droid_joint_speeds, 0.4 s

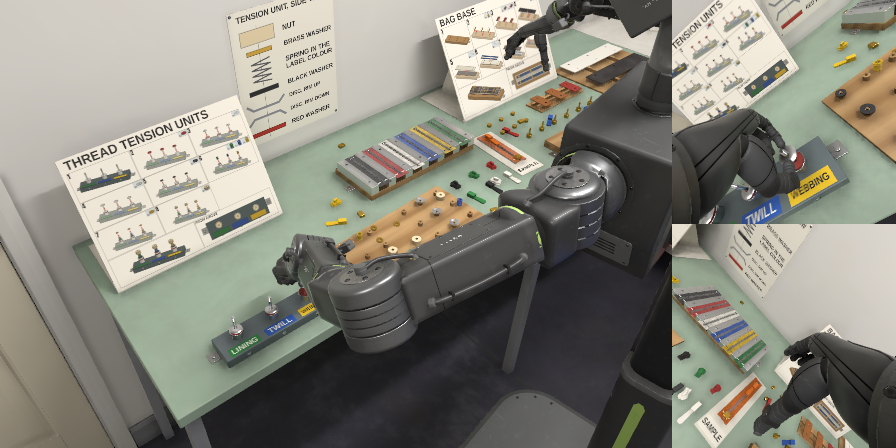R joints 35 91 -21 126 -103 71 -142, 442 -358 291, 0 0 -100, 100 0 0, 81, tips 13 -10 103, 18 89 104, 3 90 105, -11 90 102, -24 88 86. L joints 82 77 -112 105 60 -27 41, 490 346 60, -2 -13 -99, -99 13 1, 10, tips 14 -22 91, 15 -53 91, 6 -36 58, -8 -34 52, -18 -33 47. Torso joints 779. Base. Camera -157 873 933, 54 -53 -65, -72 -69 -4

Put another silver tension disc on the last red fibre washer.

[0.00, 0.00, 0.00, 0.00, 0.00, 0.00, 0.00, 0.00, 0.000, 0.000, 0.000, 0.000, 0.000, 0.000, 0.000, 0.000, 0.000, 0.000, 0.000, 0.000, 0.000, 0.000, 0.000, -0.07, -0.05, 0.00, -0.06, -0.08, 0.06, 0.06, 0.90, 0.001, 0.000, -0.003, 0.000, 0.000, 0.000, 0.000, 0.000, 0.000, 0.000, 0.000, 0.000, 0.000, 0.000, 0.000, 0.000, 0.000, 0.000, 0.000]
